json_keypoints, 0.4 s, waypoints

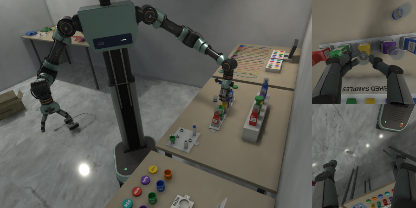R 410 -386 222, 0 0 -100, -21 98 0, 126, tips 0 -75 146, 12 74 147, -12 74 147. L 350 639 113, 3 -6 -100, -56 83 -7, 18, tips 0 18 145, 12 -17 146, -12 -18 146. Base. Camera 1419 -7 897, -82 14 -55, 23 97 -9
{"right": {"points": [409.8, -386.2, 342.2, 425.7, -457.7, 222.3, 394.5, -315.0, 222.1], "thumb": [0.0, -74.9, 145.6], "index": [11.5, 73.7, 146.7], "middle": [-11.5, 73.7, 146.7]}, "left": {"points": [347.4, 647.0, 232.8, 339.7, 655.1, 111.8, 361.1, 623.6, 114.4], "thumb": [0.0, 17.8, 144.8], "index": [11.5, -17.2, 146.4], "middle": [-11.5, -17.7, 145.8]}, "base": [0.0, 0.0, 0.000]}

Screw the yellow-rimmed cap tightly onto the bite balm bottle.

{"right": {"points": [409.8, -385.9, 342.3, 425.7, -457.3, 222.4, 394.5, -314.6, 222.3], "index": [11.5, 73.6, 146.8], "middle": [-11.5, 73.6, 146.8]}, "left": {"points": [356.6, 648.3, 230.8, 355.8, 652.3, 110.3, 349.8, 629.3, 111.9], "thumb": [0.0, -0.1, 136.8], "index": [11.5, -1.3, 140.4], "middle": [-11.5, -2.9, 140.1]}, "base": [0.1, -0.6, 0.000]}
